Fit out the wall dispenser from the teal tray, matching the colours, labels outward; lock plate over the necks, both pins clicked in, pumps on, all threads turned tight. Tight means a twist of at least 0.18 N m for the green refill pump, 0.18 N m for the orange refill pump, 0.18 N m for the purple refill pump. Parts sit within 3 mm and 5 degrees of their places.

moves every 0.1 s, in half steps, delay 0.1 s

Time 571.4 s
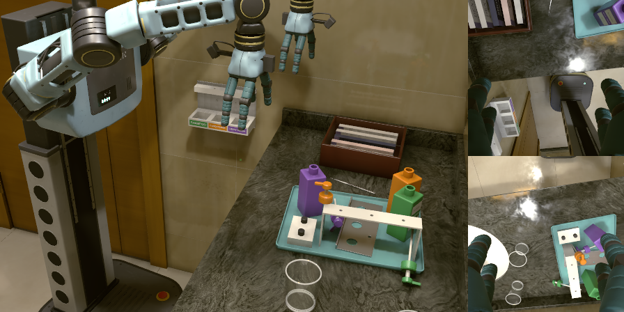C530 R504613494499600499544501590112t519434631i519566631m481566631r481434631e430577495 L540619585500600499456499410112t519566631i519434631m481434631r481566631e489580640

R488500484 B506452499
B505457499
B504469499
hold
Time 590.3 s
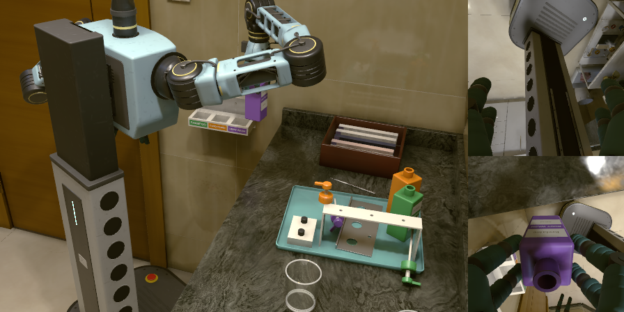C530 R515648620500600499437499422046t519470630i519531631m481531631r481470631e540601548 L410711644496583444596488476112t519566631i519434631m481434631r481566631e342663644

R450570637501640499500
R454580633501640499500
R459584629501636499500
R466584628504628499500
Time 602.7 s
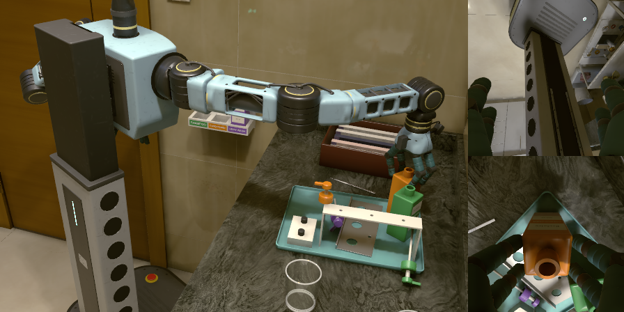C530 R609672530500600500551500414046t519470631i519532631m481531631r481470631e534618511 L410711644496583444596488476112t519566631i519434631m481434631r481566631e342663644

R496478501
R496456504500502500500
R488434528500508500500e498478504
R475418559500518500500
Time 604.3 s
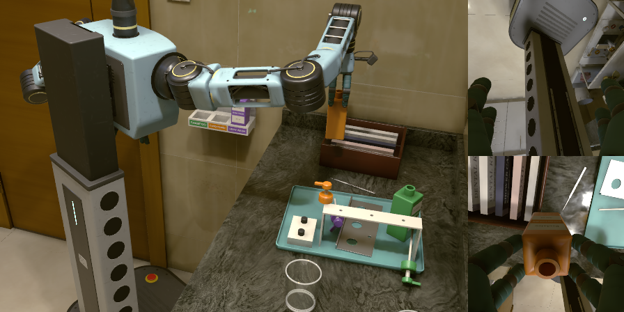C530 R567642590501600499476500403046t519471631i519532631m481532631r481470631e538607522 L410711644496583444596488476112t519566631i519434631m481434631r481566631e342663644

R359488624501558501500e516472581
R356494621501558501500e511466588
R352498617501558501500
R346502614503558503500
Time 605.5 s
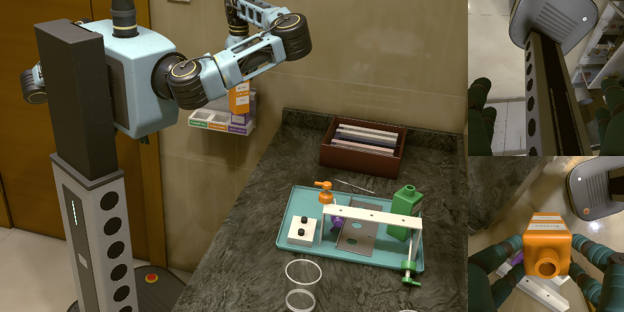C530 R496653642501600499404501474046t519471630i519532631m481532631r481470631e532596572 L410711644496583444596488476112t519566631i519434631m481434631r481566631e342663644

R408584613503604503500
R445588620504606502500
R481576611504584502500
R501558592503556500500
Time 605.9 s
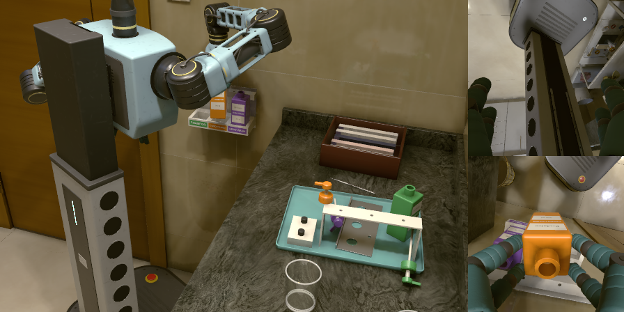C530 R488665657500600498402501520046t519471630i519532631m481532631r481470631e521600590 L410711644496583444596488476112t519566631i519434631m481434631r481566631e342663644

R509534560
hold
hold
R500500503503502500500
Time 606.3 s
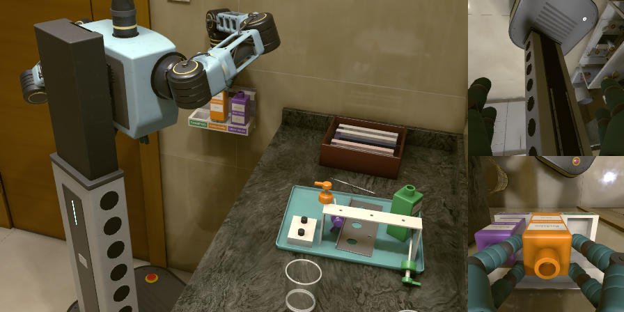C530 R489669665500600499405501532046t519471630i519532631m481532631r481470631e517603595 L410711644496583444596488476112t519566631i519434631m481434631r481566631e342663644

hold
R499498499503500500500t500520494m500467488
hold
hold
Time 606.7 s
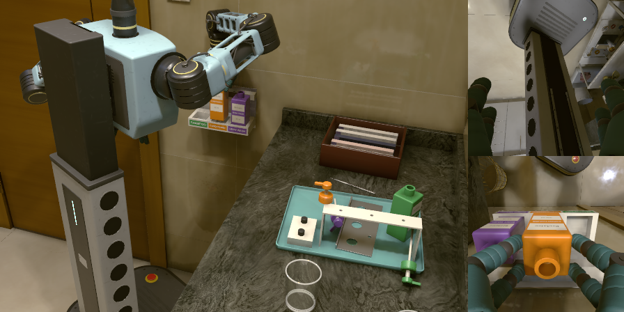C530 R489669665500600500405500532046t519470631i519532631m481532631r481470631e517603595 L410711644496583444596488476112t519566631i519434631m481434631r481566631e342663644

hold
hold
hold
R502498496
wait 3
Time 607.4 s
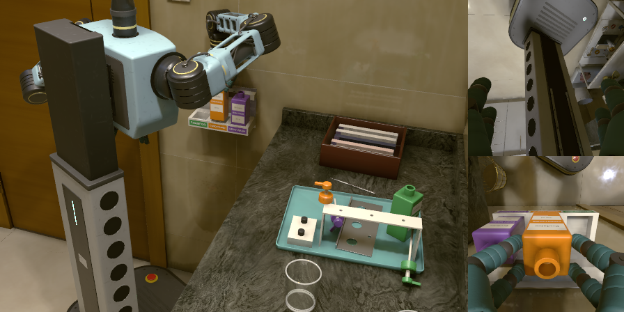C530 R489669665500600500405500532046t519470631i519532631m481532631r481470631e517603595 L410711644496583444596488476112t519566631i519434631m481434631r481566631e342663644

hold
R500498497
R503498500
R504500502
R505500506
R505500506
R505500506
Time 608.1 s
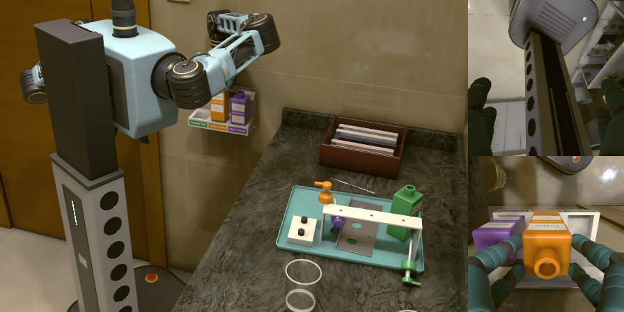C530 R489670666500600500405500532046t519470631i519532631m481532631r481470631e517604595 L410711644496583444596488476112t519566631i519434631m481434631r481566631e342663644

R504502504
R503506503
R503508500
R501510499
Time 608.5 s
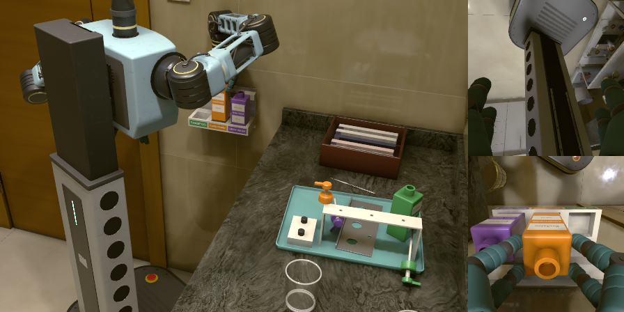C530 R490671667500600500405500532046t519470631i519532631m481532631r481470631e516605596 L410711644496583444596488476112t519566631i519434631m481434631r481566631e342663644

R500512497
R499512496
R499514496
R500514497
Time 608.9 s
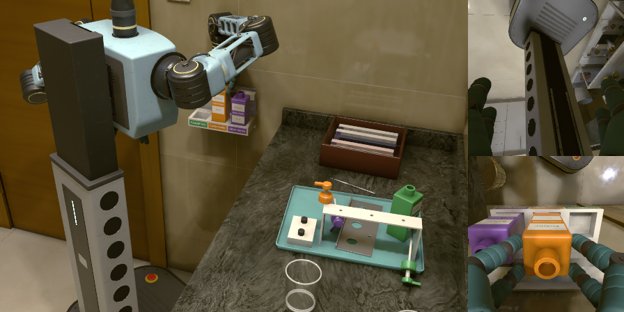C530 R490673667500600500405500532046t519470631i519532631m481532631r481470631e517606596 L410711644497583444596488476112t519566631i519434631m481434631r481566631e342663644

R502512496
R500512497
R500512497
R500512497
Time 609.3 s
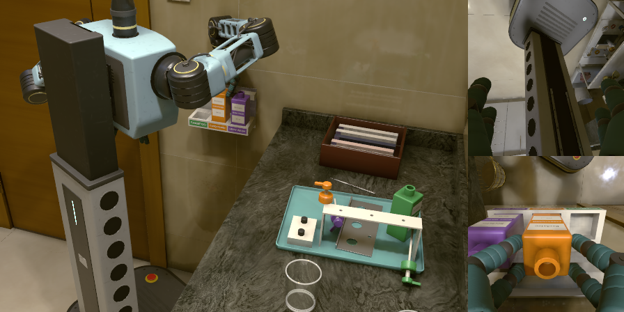C530 R490676667500600500405500532046t519470631i519532631m481532631r481470631e517607597 L410711644497583444596488476112t519566631i519434631m481434631r481566631e342663644

R500512497
R500512497
R499510496
R500506494
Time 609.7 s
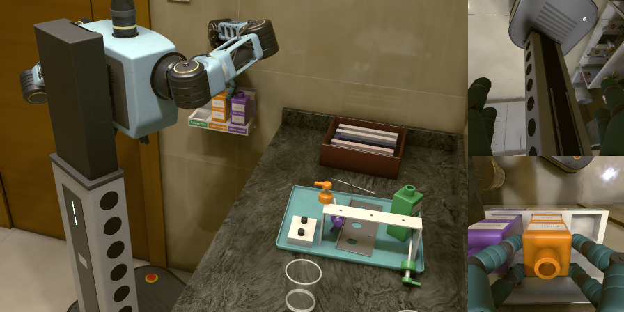C530 R490678668500600500405500532046t519470631i519532631m481532631r481470631e517608597 L410711644496583444596488476112t519566631i519434631m481434631r481566631e342663644

hold
hold
hold
R500498497500500500500
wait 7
R500500497500502500500t500515496i500474492m500474492r500525492
R502502496t500505499i500491498m500491498r500509498
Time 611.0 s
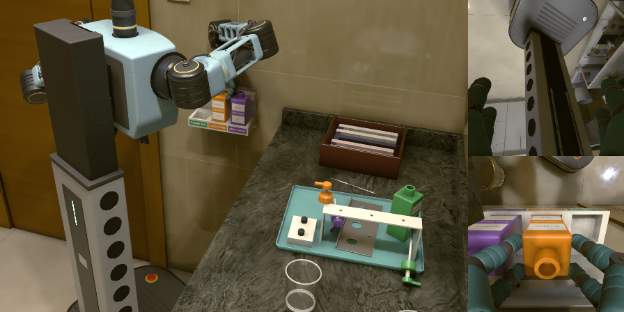C530 R490678668500600500405500532046t519470630i519532631m481532631r481470631e517608597 L410711644496583444596488476112t519566631i519434631m481434631r481566631e342663644

Rt500499500i500501500m500501500r500499500
R502498496t500497500i500503500m500503500r500497500
R499482496500500500500t500495500i500505500m500504500r500495500
R502460496t500494500i500505500m500504500r500494500
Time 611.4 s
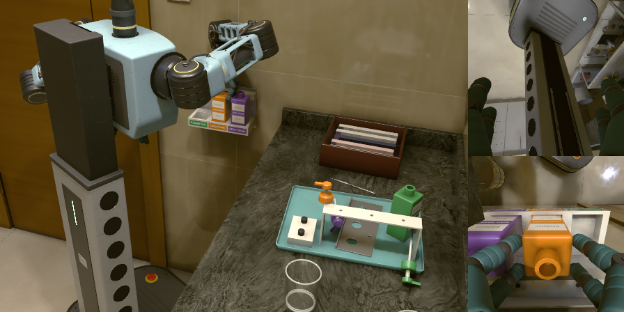C530 R490677667500600500405500533054t519466631i519536631m481536631r481466631e517608597 L410711644496583444596488476112t519566631i519434631m481434631r481566631e342663644

R507436490500498500500r500496500
R520422481497494503500i500500501m500501500
R547430459493488504500i500499500
R574448436488480508500
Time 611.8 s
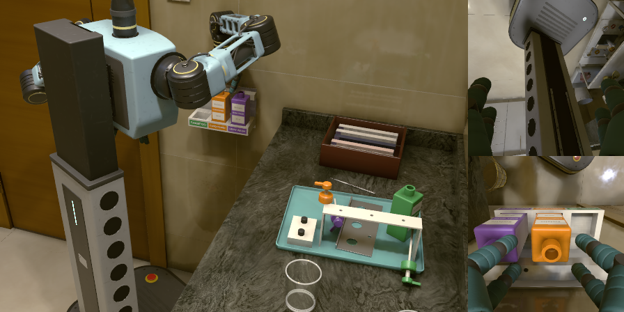C530 R493668665499600499405499530059t519463631i519538631m481537631r481463631e519604594 L410711644497583444596487476112t519566631i519434631m481434631r481566631e342663644

R601468411485472511500
R618482395484468515500
R629488383485466516500
R633494376487464518500
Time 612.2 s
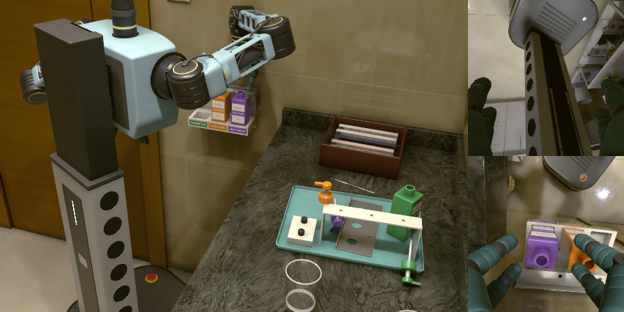C530 R509664651493599491401494516059t519463631i519537631m481537631r481463631e529603581 L410711644497583444596487476112t519566631i519434631m481434631r481566631e342663644

R635496372489464518500
R633498370492466518500
R632500366495466518500
R631500364497468517500
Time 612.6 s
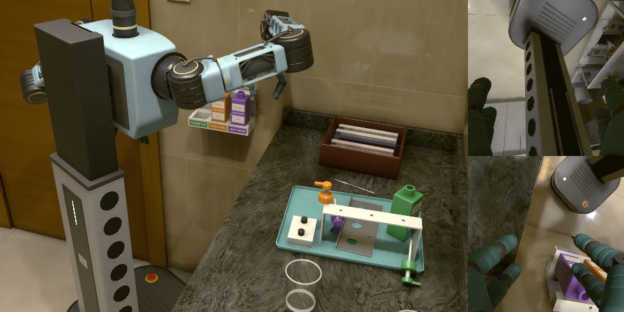C530 R532663629485598485401484495059t519463631i519537631m481537631r481463631e538606563 L410711644497583444596487476112t519566631i519434631m481434631r481566631e342663644

R628500361498468515500
R626500360501468513500
R624500357505470511500e508512394
R620500355508472509500e501510395
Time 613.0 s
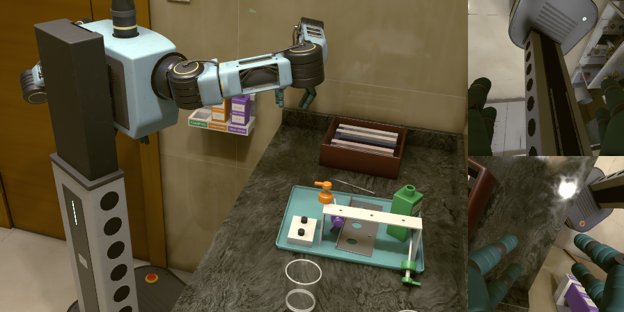C530 R552663609480597484405477479059t519463631i519537631m481537631r481463631e542608546 L410711644497583444596488476112t519566631i519434631m481434631r481566631e342663644

R617498353511472506500e495510398
R615498351513472505500e489514403
R611498347515474502500e483514403
R607498345517474498500
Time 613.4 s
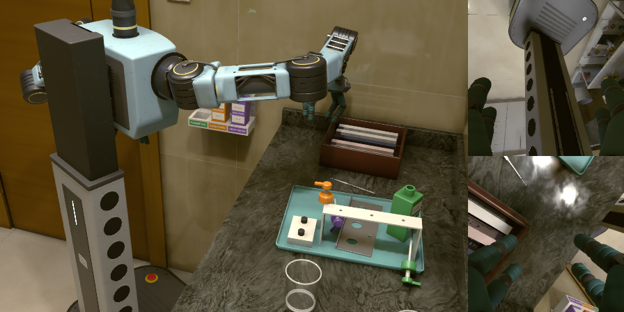C530 R567663589479597488409476466059t519463631i519537631m481537631r481463631e540610530 L410711644497583444596488476112t519566631i519434631m481434631r481566631e342663644

R602496342517476495500
R599494339517476492500
R593490336517476489500
R588490333516476488500
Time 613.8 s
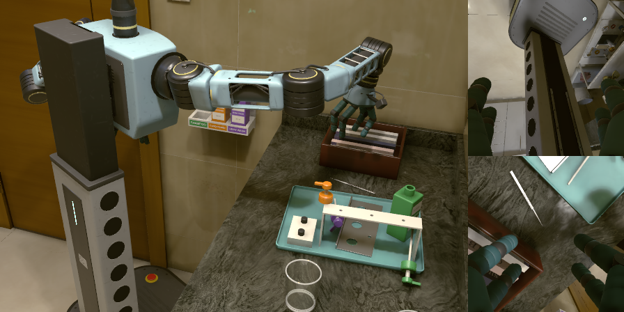C530 R585662563483598497415483451059t519463631i519537631m481537631r481463631e536613517 L410711644496583444596488476112t519566631i519434631m481434631r481566631e342663644

R579488330513476485500
R572486328512476483500
R565482327509476481500
R558478325505476482500
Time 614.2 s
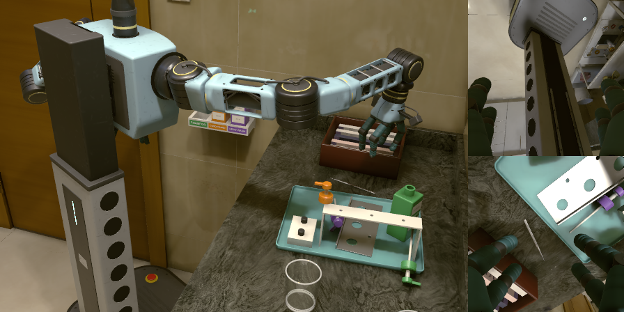C530 R595660540490599502420493441059t519463631i519537631m481537631r481463631e532615508 L410711644496583444596488476112t519566631i519434631m481434631r481566631e342663644

R548476326499476482500
R535480336496476484500
R521498368493480487500
R512516404
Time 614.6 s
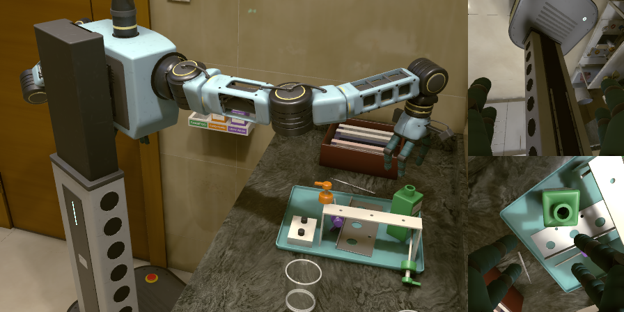C530 R602657515497600502427499431059t519463631i519537631m481537631r481463631e529615504 L410711644496583444596488476112t519566631i519434631m481434631r481566631e342663644

R505520444495492494500
hold
hold
hold
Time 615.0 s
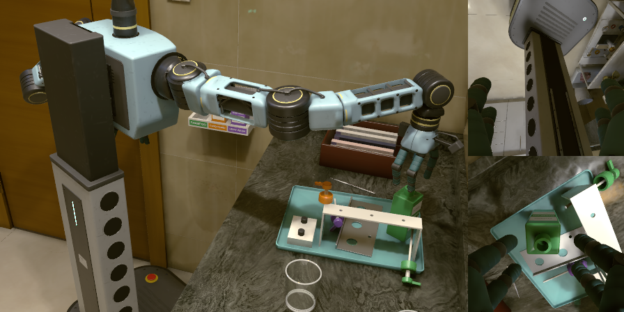C530 R603660508500600500430500429059t519463631i519537631m481537631r481463631e528616502 L410711644496583444596488476112t519566631i519434631m481434631r481566631e342663644

hold
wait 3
R496496504
hold
hold
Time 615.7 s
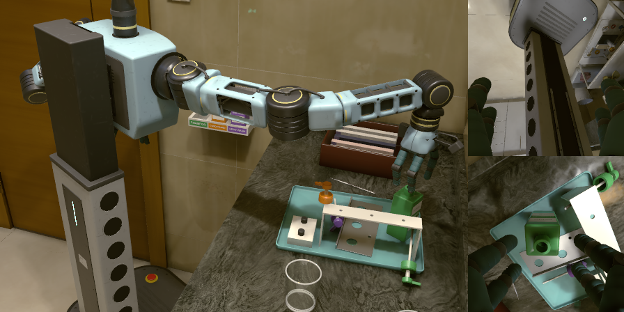C530 R603660509500600500430500429059t519463631i519537631m481537631r481463631e528616502 L410711644496583444596488476112t519566631i519434631m481434631r481566631e342663644

hold
hold
R499518501501502499500t500498500i500502500m500502500r500498500
R500536503501504499500
R500550503
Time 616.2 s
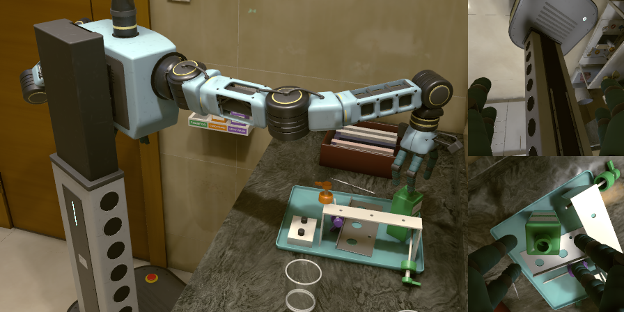C530 R603663509500600500429500430061t519461631i519538631m481539631r481462631e528617502 L410711644496583444596488476112t519566631i519434631m481434631r481566631e342663644

R501552501
R499550501
R497544500
R497530500
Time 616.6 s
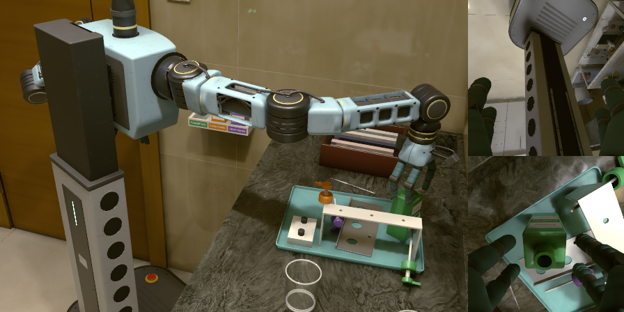C530 R604671509500600500428500430062t519461631i519539631m481539631r481462631e528618502 L410711644496583444596488476112t519566631i519434631m481434631r481566631e342663644

R497516500
hold
hold
hold
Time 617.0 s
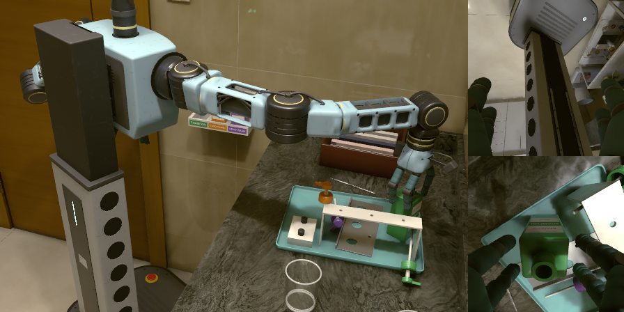C530 R604672509500600500428500430062t519461631i519539631m481539631r481462631e527618501 L410711644496583444596488476112t519566631i519434631m481434631r481566631e342663644

hold
Rt500506500i500495500m500495500r500505500
hold
Ri500495500m500495500r500505500
Rt500501500i500495500m500495500r500505500
Rt500499500i500495500m500495500r500505500
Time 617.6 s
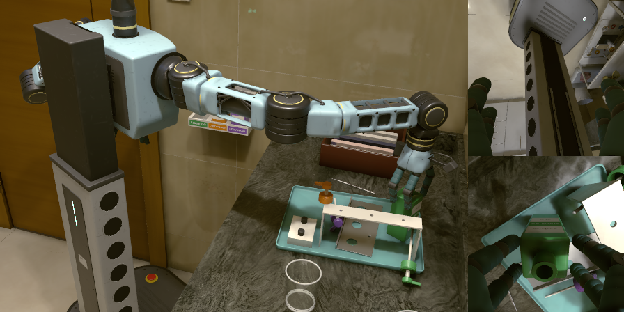C530 R604672509500600500428500430052t519466631i519534631m481534631r481466631e527618501 L410711644496583444596488476112t519566631i519434631m481434631r481566631e342663644

Ri500495500m500495500r500500501
Ri500499500m500499500r500499500
Rt500509499i500488498m500488498r500513498
Rt500518497i500476493m500476493r500527493
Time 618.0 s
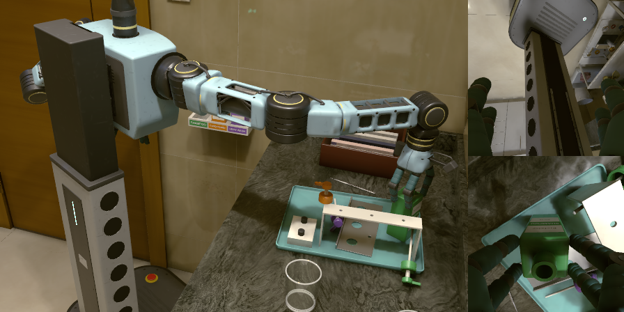C530 R604672509500600500428500430051t519465631i519531631m481532631r481465631e527618501 L410711644496583444596488476112t519566631i519434631m481434631r481566631e342663644

Rt500523494i500467488m500467488r500536488
R497486500r500534488
R497466500
R492444518m500467488
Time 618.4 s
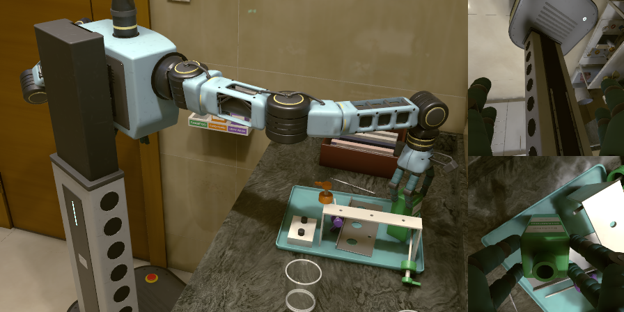C530 R604670509500600500428500430046t519468630i519530631m481530631r481468631e527618501 L410710644496583444596488476112t519566631i519434631m481434631r481566631e342663644

R487430550500502500500i500467488
R477430593500504500500
R464440629500506500500
R449452654500508500500
